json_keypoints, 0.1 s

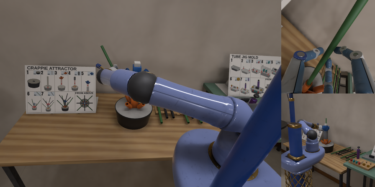R 684 360 261, 88 -27 -39, -5 -87 49, 31, tips 0 -22 147, 21 13 147, -20 13 147. Base. Camera -218 419 704, 82 -20 -53, -19 -98 8
{"arm": {"points": [578.3, 392.3, 308.1, 684.9, 381.9, 248.4, 682.2, 337.3, 273.3], "thumb": [0.0, -21.9, 147.2], "index": [21.2, 12.8, 147.1], "middle": [-20.2, 13.0, 147.0]}, "base": [0.0, 0.0, 0.000]}

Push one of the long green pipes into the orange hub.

{"arm": {"points": [578.4, 392.3, 308.4, 685.4, 387.0, 245.9, 682.0, 332.3, 276.1], "thumb": [0.0, -27.7, 147.0], "index": [23.8, 13.9, 147.1], "middle": [-27.8, 15.4, 146.7]}, "base": [0.1, 0.1, 0.000]}
